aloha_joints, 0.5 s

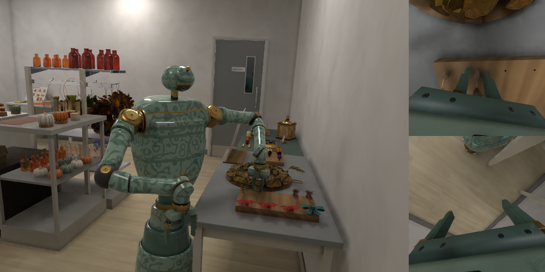R joints 54 40 -71 100 91 -105 89, 434 -194 29, 0 0 -100, 0 100 0, 110. L joints 49 87 -79 124 87 -73 -2, 291 402 51, 0 0 -100, 90 43 0, 30. Torso joints 373. Base. Camera 1323 -789 683, -77 60 -22, 61 79 4
[0.849, 1.517, -1.382, 2.160, 1.514, -1.277, -0.027, 0.27, 0.948, 0.691, -1.245, 1.752, 1.587, -1.825, 1.560, 1.00, 0.373, 0.000, 0.000, 0.000]

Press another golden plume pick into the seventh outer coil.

[0.848, 1.517, -1.382, 2.160, 1.512, -1.276, -0.027, 0.16, 0.948, 0.691, -1.245, 1.752, 1.587, -1.825, 1.560, 1.00, 0.373, 0.000, 0.000, 0.000]
